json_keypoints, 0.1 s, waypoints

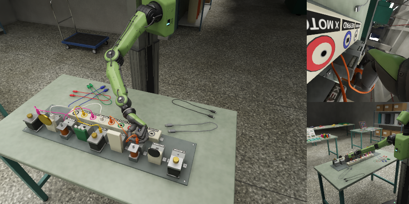R 472 -717 83, 46 -81 -37, 87 49 -1, 3, tips 15 34 105, 18 60 109, 7 45 63, -10 43 56. Base. Camera 872 -1070 796, -48 58 -66, 77 64 -1
{"arm": {"points": [417.4, -620.4, 128.2, 461.8, -723.1, 83.4, 482.2, -711.5, 83.2], "thumb": [15.3, 34.0, 104.9], "index": [18.0, 60.0, 108.8], "middle": [6.5, 44.8, 63.1], "ring": [-9.8, 43.2, 55.9]}, "base": [0.0, 0.0, 0.000]}

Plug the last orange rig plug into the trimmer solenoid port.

{"arm": {"points": [414.0, -617.8, 128.3, 456.3, -721.8, 83.4, 482.6, -706.6, 83.2], "thumb": [15.3, 27.0, 104.9], "index": [17.0, 67.0, 107.8], "middle": [6.5, 43.8, 66.1], "ring": [-9.8, 42.2, 57.9]}, "base": [0.1, 0.0, 0.000]}
